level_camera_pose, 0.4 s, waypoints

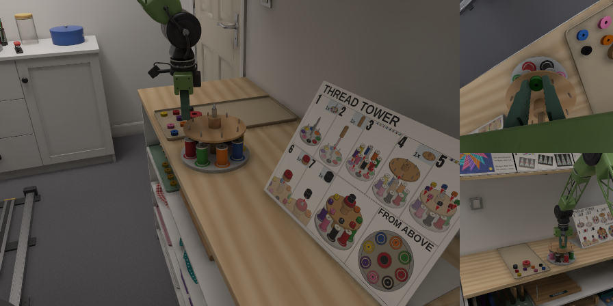R -122 429 984, 0 100 0, -9 0 100, 23. Base. Camera 1369, 0 48 88, 100 0 0
R469607496500600500491500600023 B500500500

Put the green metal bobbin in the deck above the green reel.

R480605480500600500491500600000 B500499500
